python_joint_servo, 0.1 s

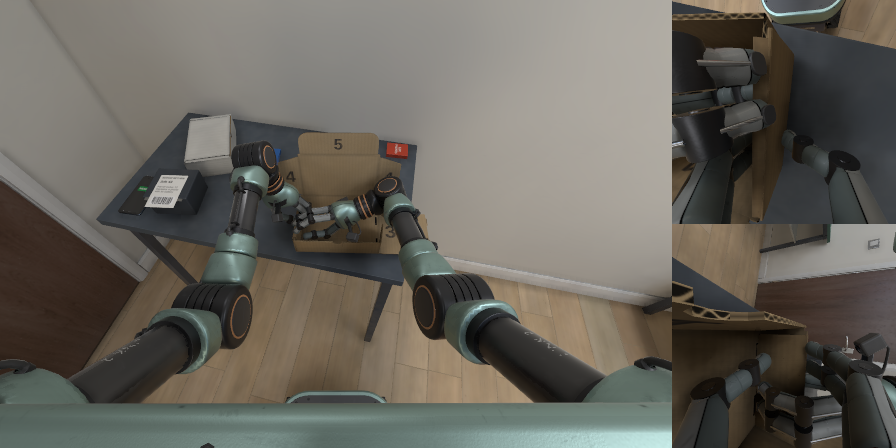R joints 35 -11 43 59 -90 -103, 532 78 827, -19 91 -37, -9 36 93, 37, tips 0 -23 146, 12 31 148, -12 31 148. L joints 33 -9 69 9 -100 -84, 581 102 802, 1 -28 -96, 0 96 -28, 3, tips 0 4 142, 12 -15 145, -12 -16 145. Torso joints 694. Base. Head 0 55. Camera 121 -3 1445, 57 0 -82, 0 -100 0
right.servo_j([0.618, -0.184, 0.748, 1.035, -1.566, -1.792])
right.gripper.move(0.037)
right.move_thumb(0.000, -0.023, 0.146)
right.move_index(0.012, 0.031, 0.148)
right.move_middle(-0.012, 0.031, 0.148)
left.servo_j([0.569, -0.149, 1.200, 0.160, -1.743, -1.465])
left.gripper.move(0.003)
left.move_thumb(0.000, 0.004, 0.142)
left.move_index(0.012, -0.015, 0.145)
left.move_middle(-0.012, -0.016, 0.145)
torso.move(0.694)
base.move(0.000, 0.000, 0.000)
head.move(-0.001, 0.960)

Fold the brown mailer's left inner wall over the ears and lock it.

right.servo_j([0.618, -0.187, 0.743, 1.022, -1.557, -1.789])
right.gripper.move(0.024)
right.move_thumb(0.000, -0.030, 0.146)
right.move_index(0.012, 0.012, 0.144)
right.move_middle(-0.012, 0.012, 0.144)
left.servo_j([0.571, -0.150, 1.193, 0.161, -1.739, -1.464])
left.gripper.move(0.000)
left.move_thumb(0.000, -0.015, 0.130)
left.move_index(0.012, 0.006, 0.136)
left.move_middle(-0.012, 0.008, 0.134)
base.move(0.000, 0.000, 0.001)
head.move(0.000, 0.960)
